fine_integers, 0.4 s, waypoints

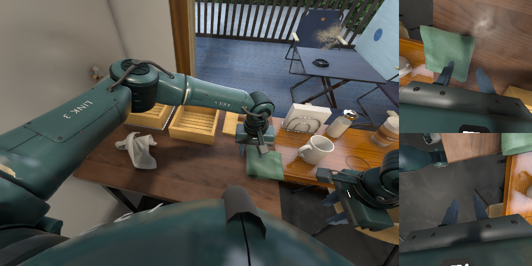R 292 -289 91, -1 1 -100, 100 1 -1, 34. L 461 -99 59, 0 -14 -99, 3 99 -14, 52. Base. Head 11 49. Camera 106 16 535, 65 13 -75, 20 -98 0
29237,-28921,9108,-21997,-22312,-18,3373,46109,-9948,5937,535,31323,-2174,5177,0,0,0,1994,8490

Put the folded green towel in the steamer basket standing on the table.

29246,-28914,9095,-21999,-22311,-14,3373,46374,-10006,2357,526,31322,-2163,5177,-15,-5,0,2012,8482
